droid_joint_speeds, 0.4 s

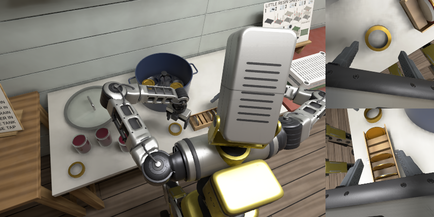R joints 56 72 -72 112 -63 59 -66, 366 -189 111, -5 70 -71, 100 2 -5, 76. L joints 98 20 -113 113 -91 69 42, 346 39 85, -1 0 -100, -76 -65 0, 88. Torso joints 353. Base. Camera -134 268 931, 56 -17 -81, -28 -96 2

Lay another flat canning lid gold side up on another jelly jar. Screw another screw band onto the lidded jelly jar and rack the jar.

[-0.08, 0.02, 0.00, -0.03, 0.05, -0.04, -0.28, 0.31, 0.00, 0.00, 0.00, 0.00, 0.00, 0.00, 0.00, 0.20, 0.000, 0.000, 0.000, 0.000]
